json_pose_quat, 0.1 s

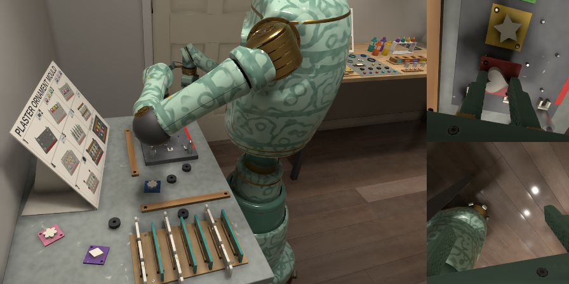R 356 -384 -9, 0 0 -100, 0 -100 0, 110. L 365 62 68, -1 0 -100, -90 -44 1, 27. Base. Camera 109 925 679, 7 -81 -58, -99 -14 8
{"right": {"position": [0.356, -0.384, -0.009], "rotation": [0.000, 1.000, 0.000, 0.000], "gripper": 0.110}, "left": {"position": [0.365, 0.062, 0.068], "rotation": [0.002, 0.847, -0.531, -0.006], "gripper": 0.027}, "base": [0.000, 0.000, 0.000]}

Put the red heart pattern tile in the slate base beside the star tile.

{"left": {"position": [0.365, 0.062, 0.056], "rotation": [0.001, 0.848, -0.530, -0.002], "gripper": 0.000}}
